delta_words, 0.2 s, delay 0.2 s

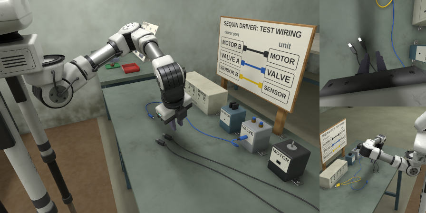R 35 405 607, 9 93 35, 82 -27 51, 19. Base. Camera 484, -3 48 88, 100 6 0

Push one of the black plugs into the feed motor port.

R left 31 down 32 away 9 tipaway 4 ccw 17 tipright 3 B500500500
